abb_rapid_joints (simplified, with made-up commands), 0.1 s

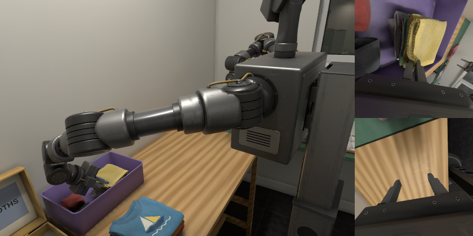R joints 112 53 -124 137 -69 -4 75, 380 -337 181, 4 0 -100, -100 -7 -4, 70. L joints 83 49 -118 60 -43 56 -69, 556 393 93, -4 -72 -70, -3 -69 72, 7. Torso joints 764. Base. Camera -161 784 662, 59 -71 -37, -78 -63 -4
T_ROB_R: MoveAbsJ [112.3,53.3,-123.5,136.5,-69.4,-3.7,74.9], v10, fine, tool0;
T_ROB_R: g_MoveTo 70.2;
T_ROB_L: MoveAbsJ [83.2,49.3,-118.1,59.6,-43.1,56.5,-68.6], v10, fine, tool0;
T_ROB_L: g_MoveTo 6.5;
Set_torso [764.0];
Set_base [0.0,0.0,0.0];

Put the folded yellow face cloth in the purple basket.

T_ROB_L: MoveAbsJ [83.3,49.3,-117.9,59.9,-43.2,56.3,-68.4], v20, fine, tool0;
T_ROB_L: g_MoveTo 16.5;
